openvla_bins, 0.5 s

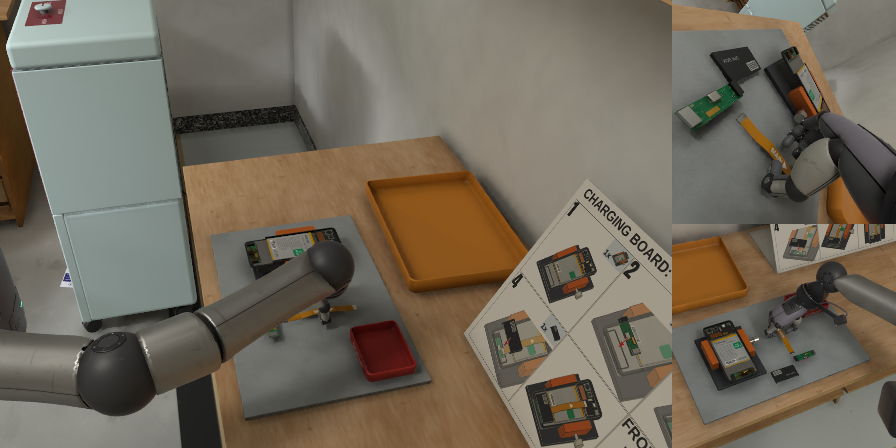R -23 137 1082, 12 77 63, -23 -59 77, 12, tips 14 22 90, 14 56 92, 6 37 58, -8 35 52. Base. Camera 1574, 1 -81 -58

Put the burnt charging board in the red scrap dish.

128 123 125 123 114 146 34 128 128 128 128 128 128 128 128 129 128 127 129 128 128 128
